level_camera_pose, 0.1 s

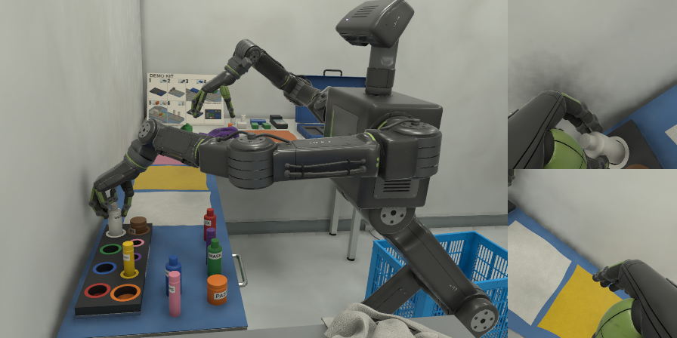R -115 262 1312, 0 100 0, -99 0 -17, 96, tips 15 -12 123, 21 106 124, 4 106 125, -13 107 122, -28 104 102. L -321 437 926, -1 100 0, 99 1 17, 25, tips 15 -25 124, 24 -65 125, 6 -65 125, -10 -43 56, -22 -42 51. Base. Camera 1321, 2 32 95, 100 -5 0
R471565578500600500401500483096t500500500i500500500m500500500r500500500l500500500 L420609481499600500599501517025t500500500i500500500m500500500r500500500l500500500 B500500500

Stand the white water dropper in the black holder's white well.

L420611481499600500599501517010t501488497i499507498m501506498
